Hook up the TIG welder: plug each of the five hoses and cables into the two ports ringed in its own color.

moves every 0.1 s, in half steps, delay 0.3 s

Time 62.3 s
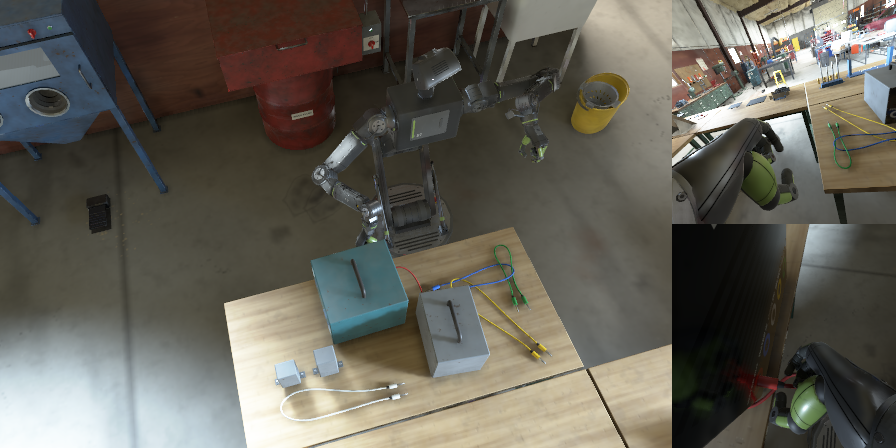C559 R509996502550577459414550489015t517526607i517568607m506543571r490540566l479539559e459964581 L663925565485591461446526580015t517474607i517432608m506457575r490460566l479461560e699917662

Rm500501503
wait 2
R493480507499494504500
R485458514501486508500
R487438518500478512500m500501500
R490428522499472516500m500500498e474454497
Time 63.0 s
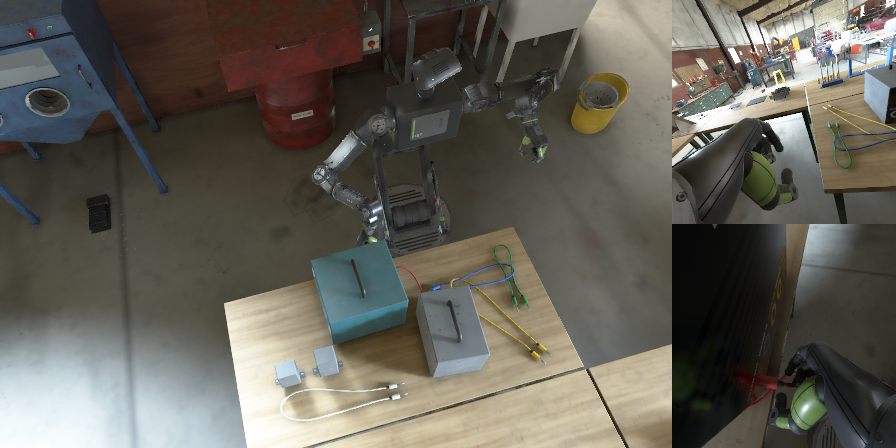C559 R509996502550577460414550489015t517525606i517568607m506543575r490540566l478539559e459964581 L663925565485591461446526580015t517474607i517432608m506457575r490460566l479461560e699917662

R496428524499468518500
R500434522497468518500
R506438521497470518500
R508440520495470517500
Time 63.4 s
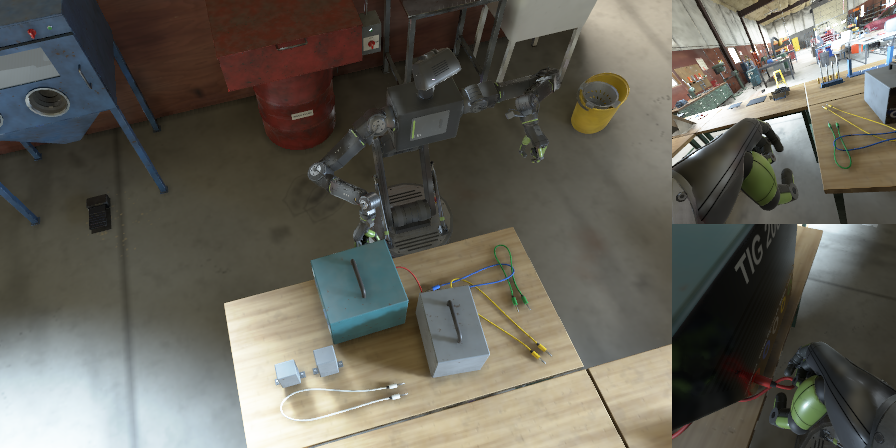C559 R507984506548581467413542476016t517525606i517568607m506544575r490540566l478539559e455956581 L663925565485591461446526580015t517474607i517432608m506457575r490460566l479461560e699917662

R511444518495468517500
R510446520493468515500
R512444521491468515500
R512444521491468515500
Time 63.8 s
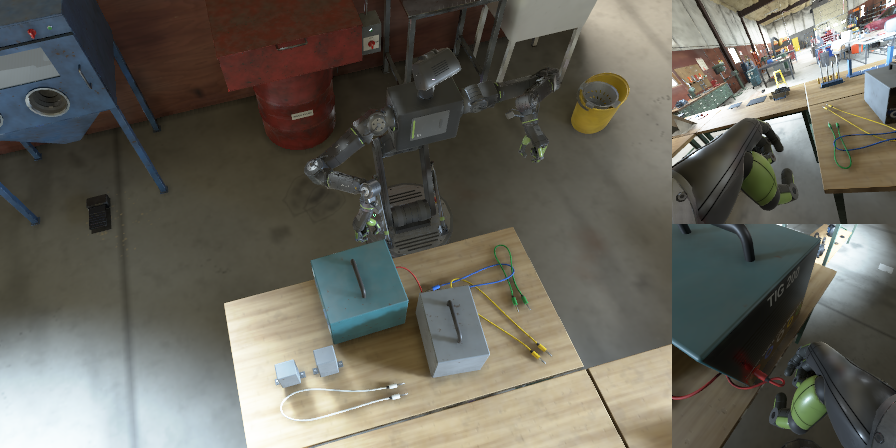C559 R507971511543587475416529455015t517525606i517568607m506544574r490540566l478539559e452949579 L663925565485591461446526580015t517474607i517432608m506457575r490460566l479461560e699917662

R512446521491468515500
R513446519489470514500
R513446519487470514500
R512446521487468514500
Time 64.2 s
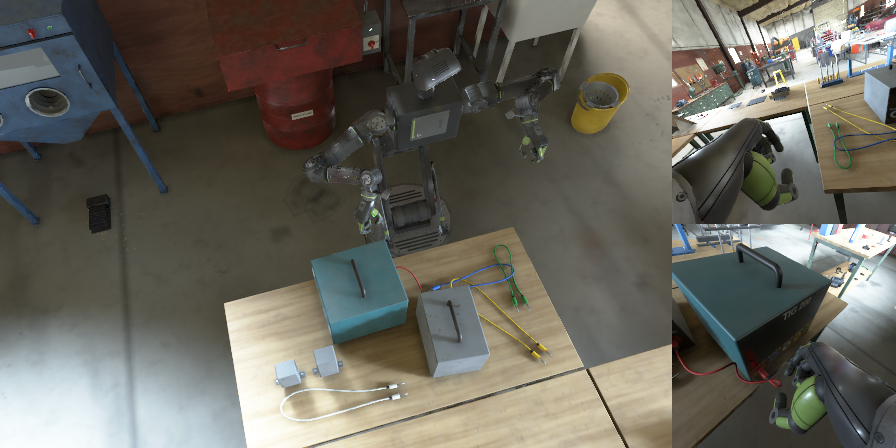C559 R510960515538590480426516434015t517525606i517568607m506544574r490540566l478539559e451945579 L663925565485591461446526580015t517474607i517432608m506457575r490460566l479461560e699917662

R512446521488468512500
R512446521488468510500
R512446523486468510500
R510446522484470509500
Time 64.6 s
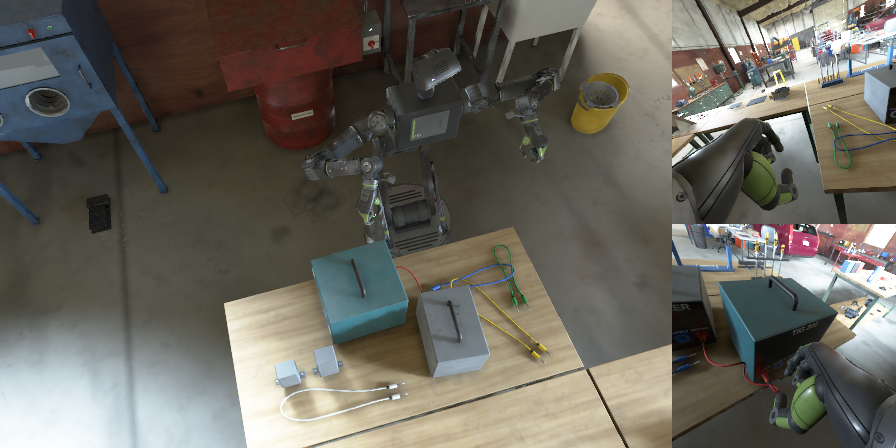C559 R512948519532592480443502418015t517525606i517568607m506544574r490540566l478539559e450940578 L663925565485591461446526580015t517474607i517432608m506457575r490460566l479461560e699917662

R510446520484470509500e482474519
R512448521484470507500e484476519
R511454518485472505500
R507462516487476504500
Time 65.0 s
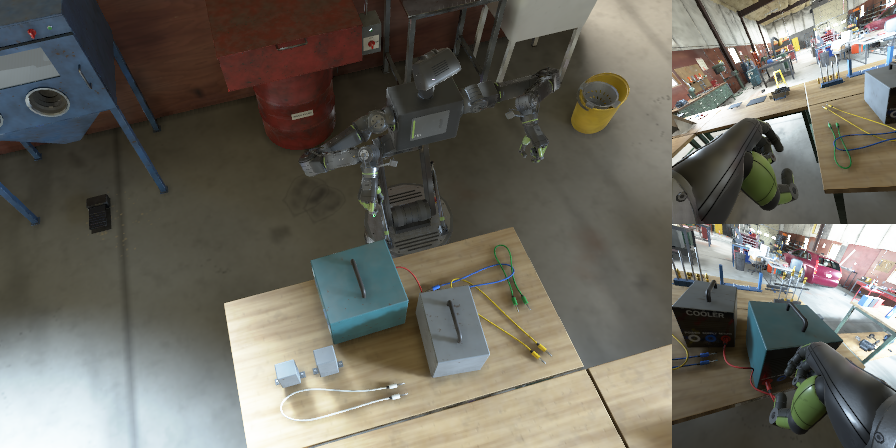C559 R515937524530593477464489407015t517525606i517568607m506544574r490540566l478539559e448936580 L663925565485591461446526580015t517474607i517432608m506457575r490460566l479461560e699917662

R506470511491482502500
R504478509494488501500
hold
R500496502
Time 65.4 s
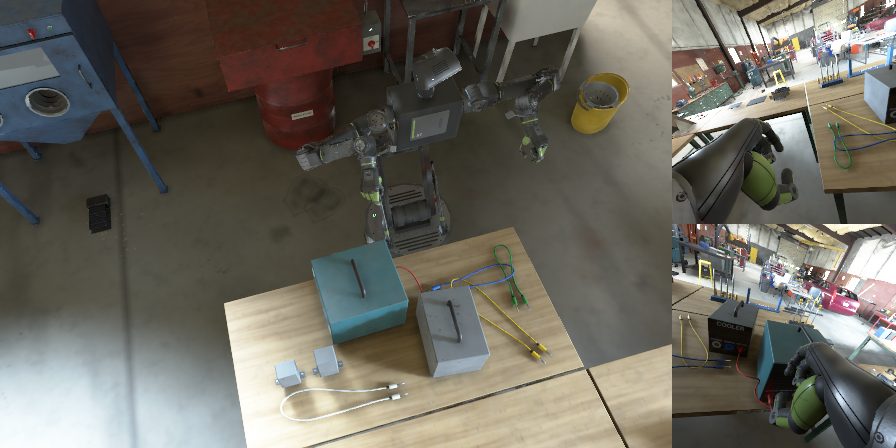C559 R517927527530591473485477404015t517525606i517568607m506544574r490540566l478539559e445931585 L663925565485591461446526580015t517474607i517432608m506457575r490460566l479461560e699917662

hold
hold
hold
hold
R500500500
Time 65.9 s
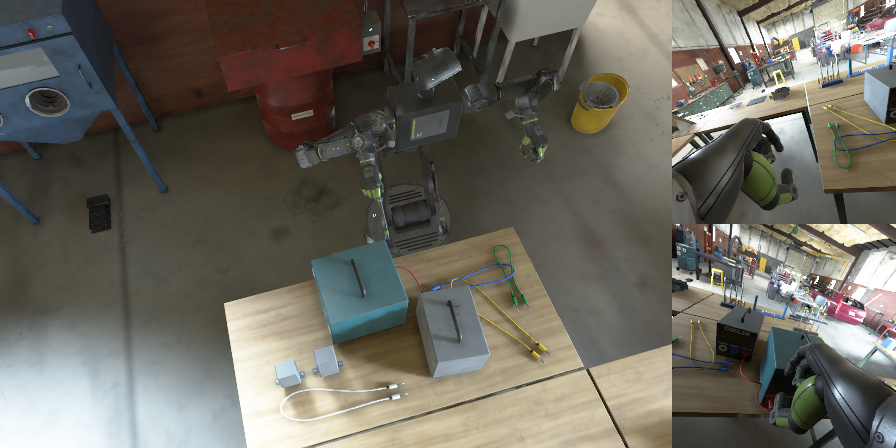C559 R518925528531591472490474404015t517525606i517568607m506544574r490540566l478539559e444930586 L663925565485591461446526580015t517474607i517432608m506457575r490460566l479461560e699917662

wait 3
B501500497
B503500488
B506500474
B510500461
B513500450
B515500440
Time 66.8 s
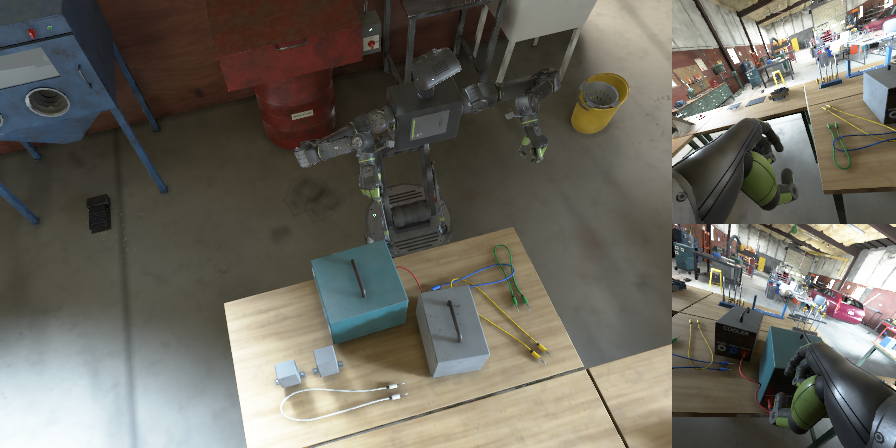C559 R516925529531591472488474404015t517525606i517568607m506544574r490540566l478539559e443930587 L662925564485591461447526581015t517474607i517432608m506457575r490460566l479461560e700917660

B517500432
B518500428
B519499425
B519499425
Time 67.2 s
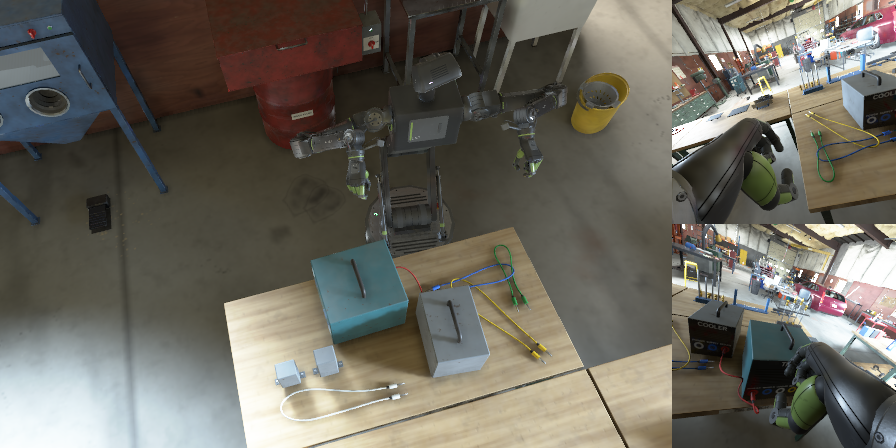C559 R501925532527591468475474407015t517525606i517568607m506544574r490540566l478539559e438930600 L651925546479591463459526588015t517474607i517432608m506457575r490460566l479461560e702917636

B518500429
B516500435
B514500442
B512500451
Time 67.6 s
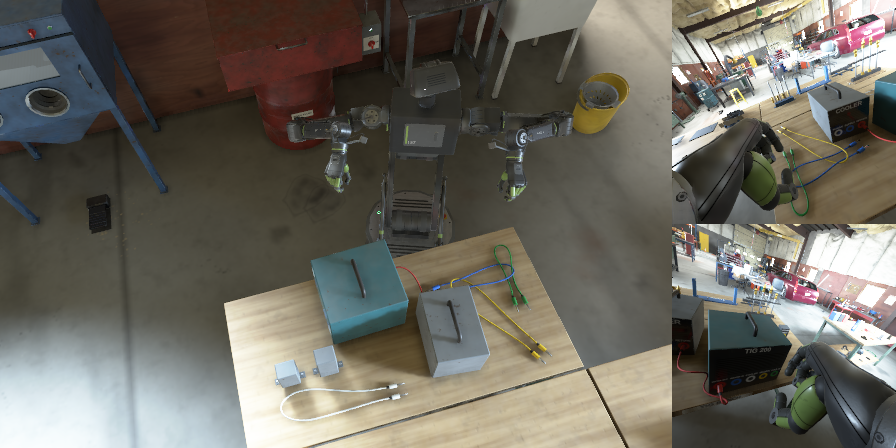C559 R480925541519591463455474415015t517525606i517568607m506544574r490540566l478539559e433930622 L628925521472591469480526594015t517474607i517432608m506457575r490460566l479461560e698917598

B509500463
B506500476
hold
hold
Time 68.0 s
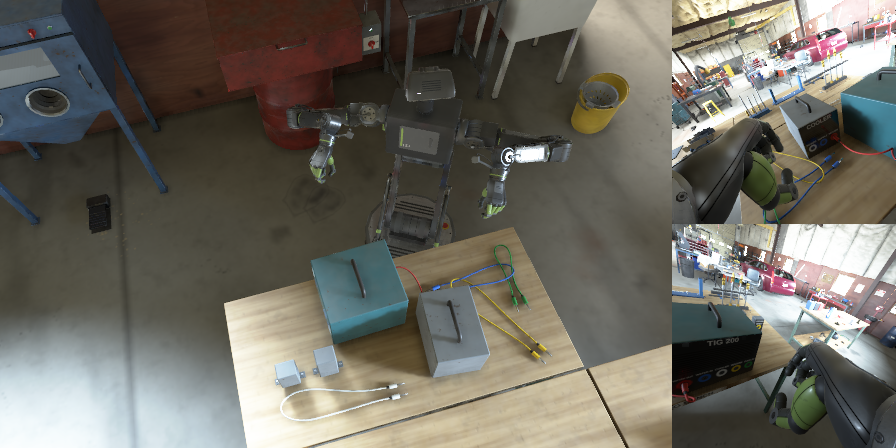C559 R464925551512591460440474424015t517525606i517568607m506544574r490540566l478539559e432930640 L607925505467591475497526597015t517474607i517432608m506457575r490460566l479461560e689917569

hold
hold
hold
hold
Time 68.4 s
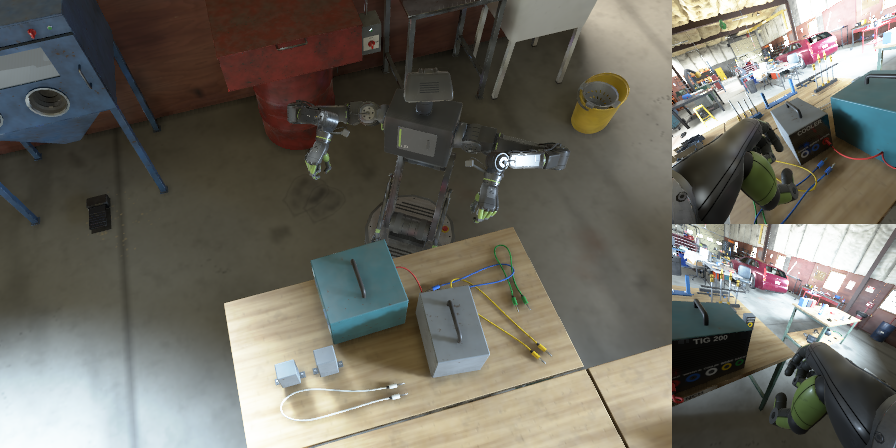C559 R460925554510591459437474427015t517525606i517568607m506544574r490540566l478539559e433930644 L601925502466591476501526597015t517474607i517432608m506457575r490460566l479461560e686917562

L500498498
L507498493502496502500
L522500482503488507500
L537502464504478511500
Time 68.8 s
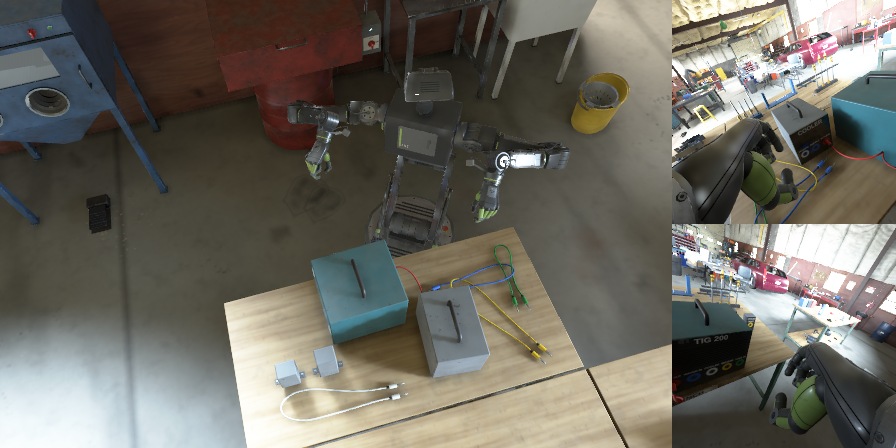C559 R461925555510591459437474427015t517525606i517568607m506544574r490540566l478539559e433930644 L601925503466591476501526597015t517474607i517432608m506457575r490460566l479461560e686917562

L554506449507468516500
L569514438510460520500
L582526430514452525500e496548497
L591542427516446525500e495558493
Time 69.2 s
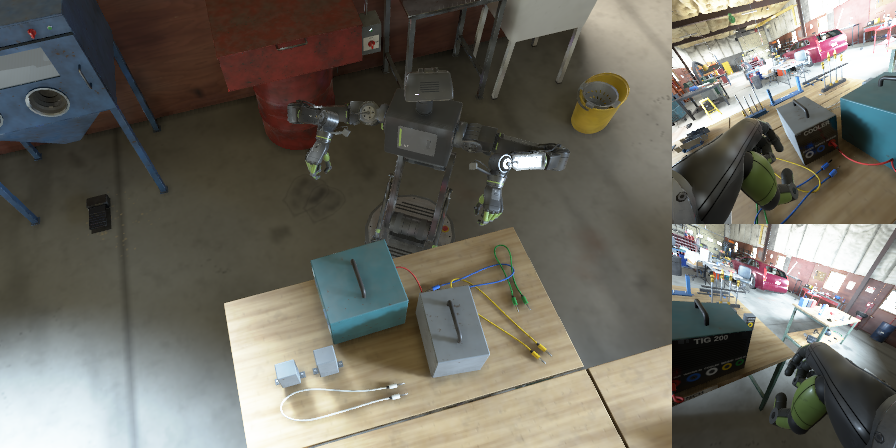C559 R460925555510591459437474427015t517525606i517568607m506544574r490540566l478539559e433930644 L605925498464590475491524597015t517474607i517432608m506457575r490460566l479461560e686919562

L595558426518442524500e488560486
L595578426522440522500e485562483
L588596433525438521500e476562475
L576612441527438517500e467562467
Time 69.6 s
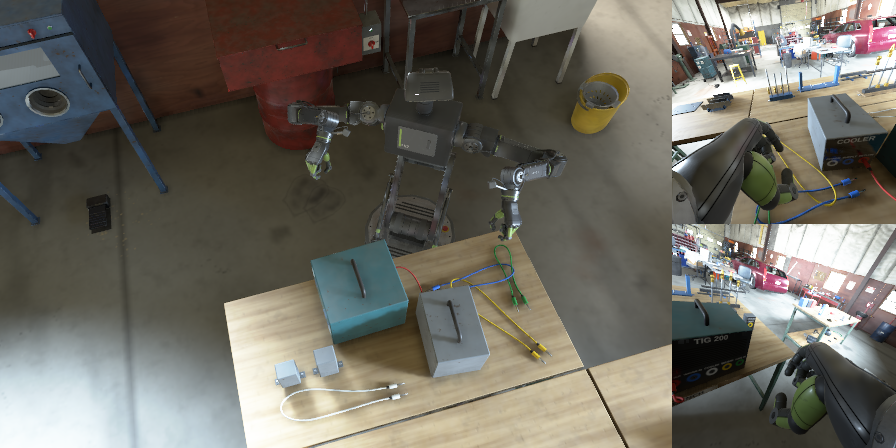C559 R461925555510591459437474427015t517525606i517568607m506544574r490540566l478539559e433930644 L623930483457585470456510589015t517474607i517432608m506457575r490460566l479461560e686929562

L558620450528438513500e460558462
L540620459527442507500
L525614466527446499500
L511604474524452492500e444536449
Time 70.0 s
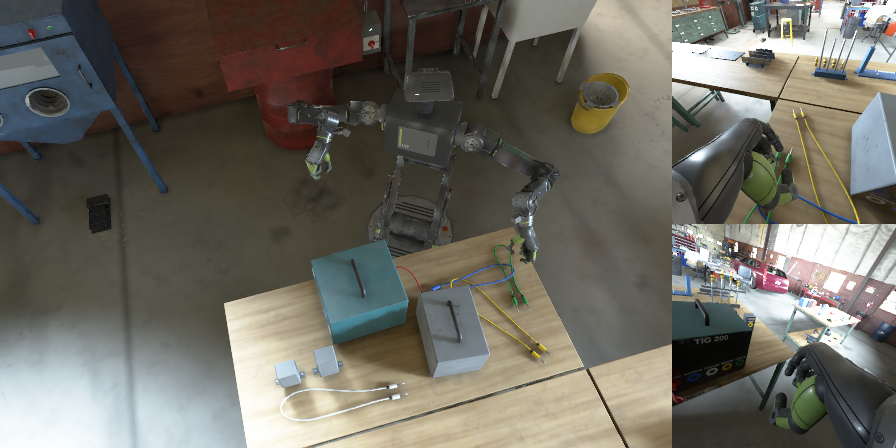C559 R461925554510591459437474427015t517525606i517568607m506544574r490540566l478539559e433930644 L642951468458584466422485560015t517474607i517432608m506457575r490460566l479461560e681943556

L498588479519456487500e444526451
L491568484515462483500e442520453
L486550487512466480500e443514455
L488534490508472477500e448506460
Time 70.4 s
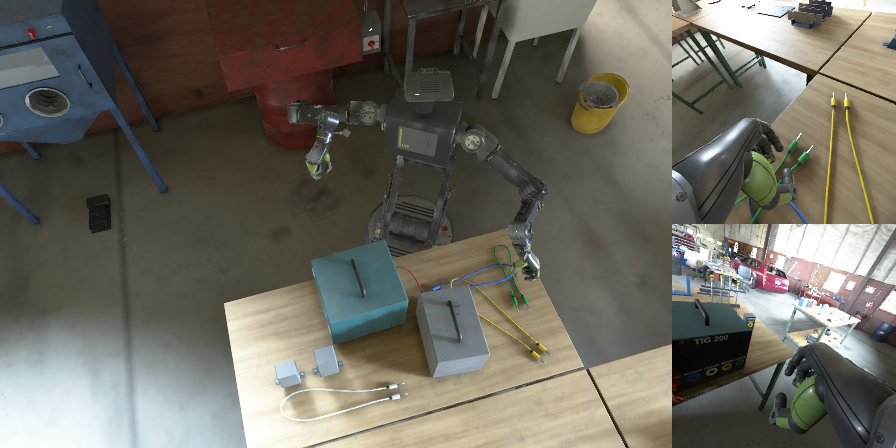C559 R461925554510591459437474427015t517525606i517568607m506544574r490540566l478539559e433930644 L649976460470590469405475521015t517474607i517432608m506457575r490460566l479461560e670953546

L487520492504478478500e455502467
L489510494501482482500e462498473
L493504497501488486500
L494500497500492490500
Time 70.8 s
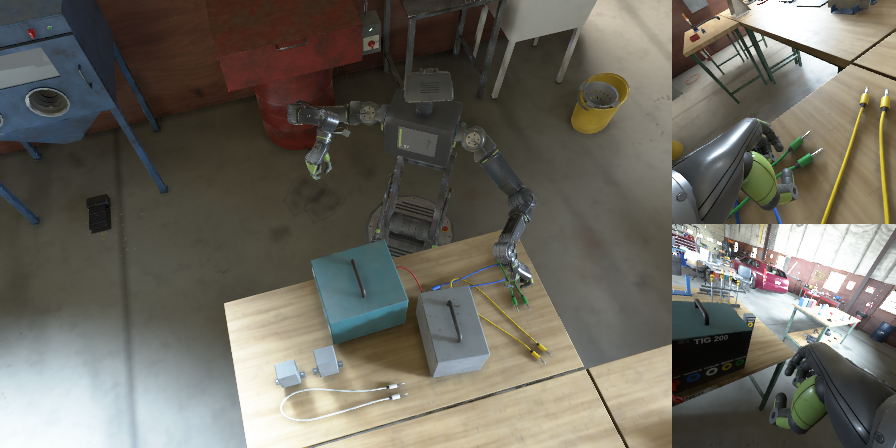C559 R460925554510591459437474427015t517525606i517568607m506544574r490540566l478539559e433930644 L648989457491596472401488493015t517474607i517432608m506457575r490460566l479461560e658956537

L498498500
hold
hold
hold
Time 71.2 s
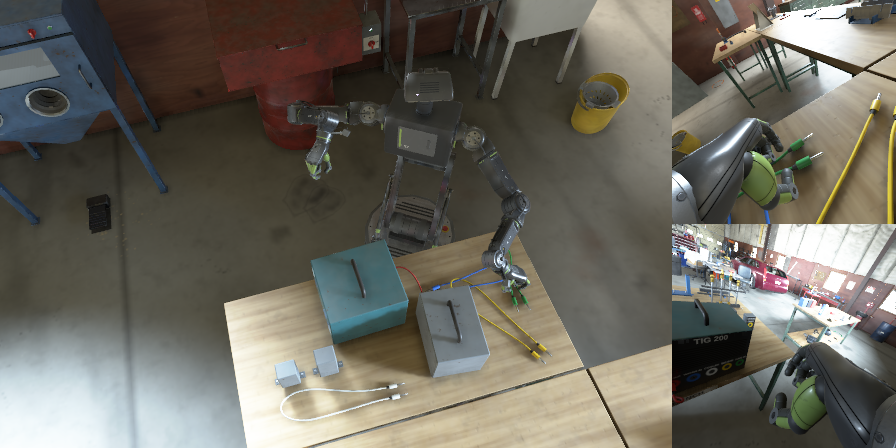C559 R460925554510591459437474427015t517525606i517568607m506544574r490540566l478539559e433930644 L647991455504596473401500483015t517474607i517432608m506457575r490460566l479461560e652956532

hold
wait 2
L502516502
L502534502
L502542502
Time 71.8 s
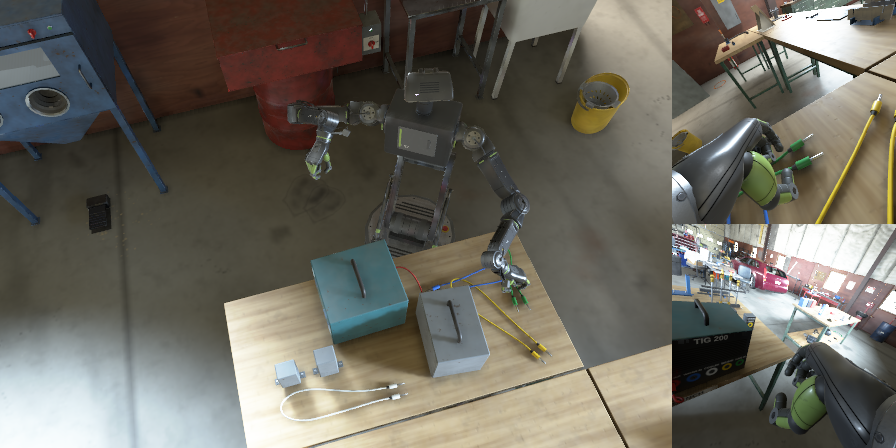C559 R460925554510591459437474427015t517525606i517568607m506544574r490540566l478539559e433930644 L647990455505596473401500483015t517474607i517432608m506457575r490460566l479461560e651956532

L502536500498500500500
L502520500
L502506502
hold
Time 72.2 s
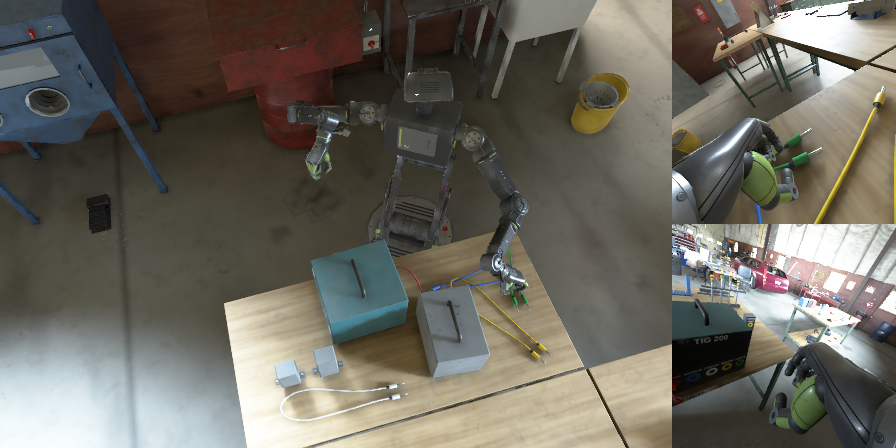C559 R460925554510591459437474427015t517525606i517568607m506544574r490540566l478539559e433930644 L647998455505596473402500483015t517474607i517432608m506457575r490460566l479461560e651958533

hold
hold
L506504487
L511510472
L519518455
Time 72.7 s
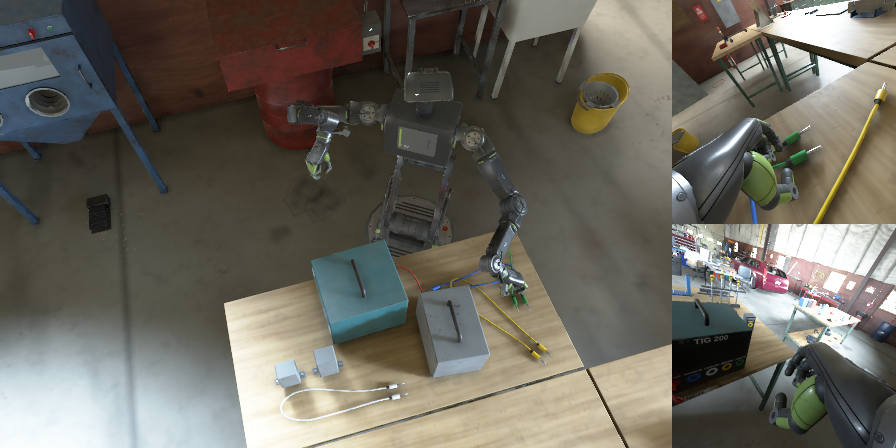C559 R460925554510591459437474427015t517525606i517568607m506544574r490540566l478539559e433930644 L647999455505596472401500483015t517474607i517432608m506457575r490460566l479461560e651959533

L522524445500500500500
L518528461
L510530479
L505522493
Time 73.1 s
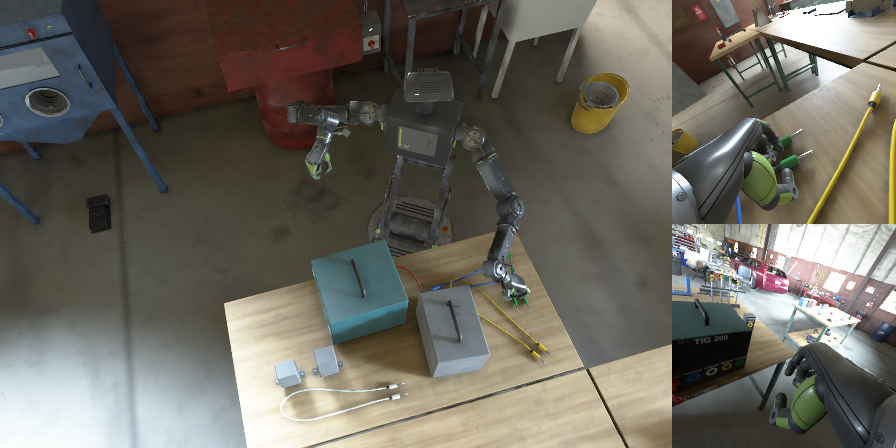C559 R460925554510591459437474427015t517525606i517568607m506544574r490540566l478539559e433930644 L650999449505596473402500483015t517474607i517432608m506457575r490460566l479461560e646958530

L502510500t500502500i500498500
L500504502
hold
hold
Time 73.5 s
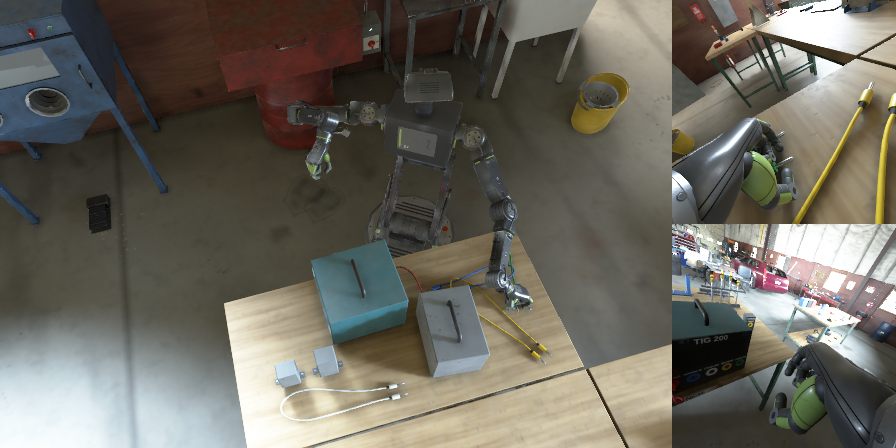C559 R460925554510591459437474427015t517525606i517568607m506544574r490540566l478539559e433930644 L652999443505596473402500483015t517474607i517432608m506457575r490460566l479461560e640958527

L499500504
L499500514
L497500526500498500500
L496498530
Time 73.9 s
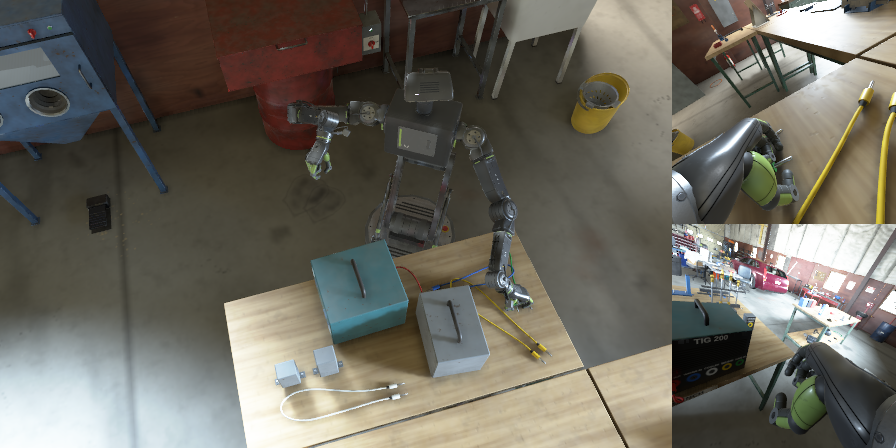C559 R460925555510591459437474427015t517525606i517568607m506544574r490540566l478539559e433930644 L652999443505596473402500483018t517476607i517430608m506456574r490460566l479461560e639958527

L496498530i499500500e528504515
L496498530
L496498532
L496498532
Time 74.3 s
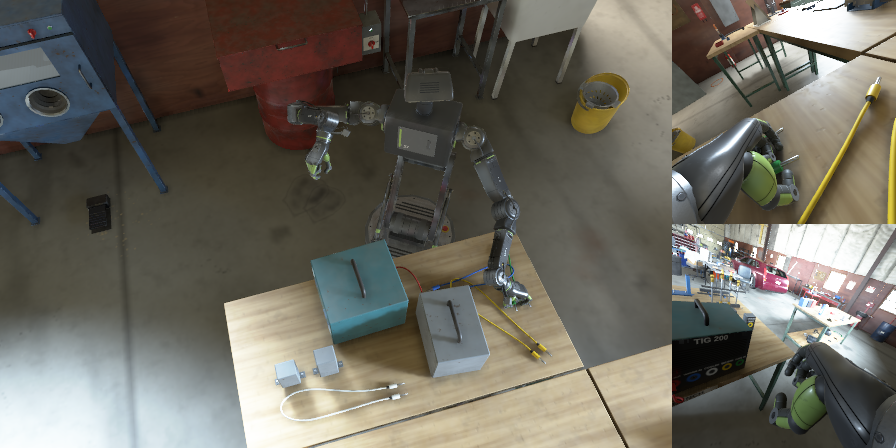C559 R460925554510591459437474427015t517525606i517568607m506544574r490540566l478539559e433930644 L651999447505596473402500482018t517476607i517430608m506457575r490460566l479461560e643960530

L497498528
L499500518
L501502508
hold
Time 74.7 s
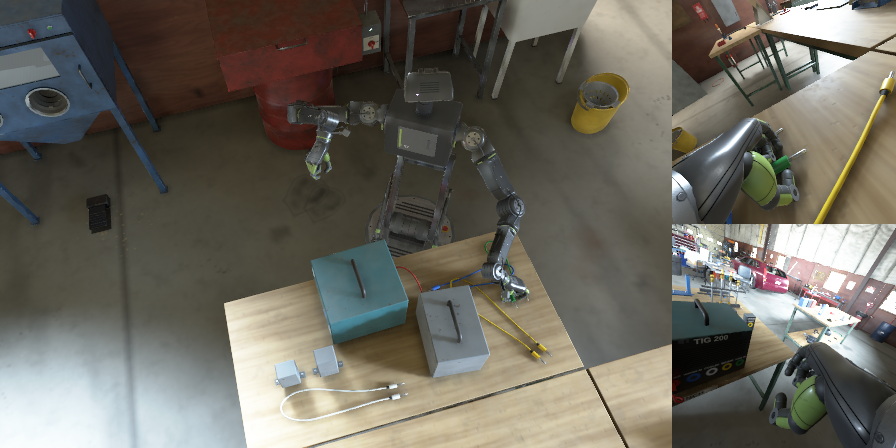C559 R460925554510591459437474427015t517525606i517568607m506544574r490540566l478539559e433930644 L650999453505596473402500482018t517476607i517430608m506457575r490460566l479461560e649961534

Lt499500500
hold
hold
L500482500t500497499i501503499m500500499r500500499
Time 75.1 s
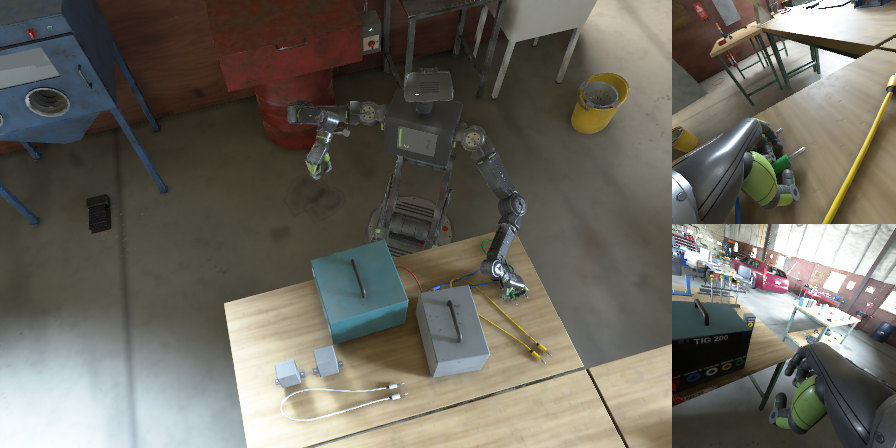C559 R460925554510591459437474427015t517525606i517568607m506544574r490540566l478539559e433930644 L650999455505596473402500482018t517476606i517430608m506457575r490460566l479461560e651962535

L501464504t500491497i501509496m500500497r500500497l500500498
L511452518500492500500t501485495i502514494l500500497
L518456536500482500500i502511496m500500497r500500497
L523470543500478500500t500507503i499493504m500500502r500500502l500500502
L521488542500480500500i498489505m500500502r500500502l500500502
